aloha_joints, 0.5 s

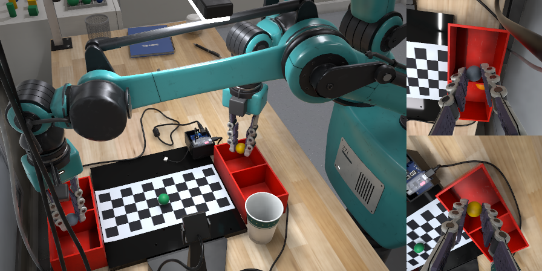R joints -16 14 147 0 90 -31, 382 -77 91, 0 0 -100, -74 67 0, 22. L joints -12 68 100 0 90 -57, 764 18 91, 0 0 -100, 94 35 0, 22. Torso joints 81. Camera 665 570 716, -22 -73 -65, -96 29 0
[-0.216, 1.194, 1.751, -0.001, 1.572, -0.993, 0.19, -0.281, 0.241, 2.559, 0.000, 1.569, -0.549, 0.19, 0.081]

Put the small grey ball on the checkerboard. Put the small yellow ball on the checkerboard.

[-0.217, 1.172, 1.742, -0.001, 1.571, -0.992, 0.00, -0.279, 0.209, 2.518, 0.002, 1.561, -0.552, 0.00, 0.081]
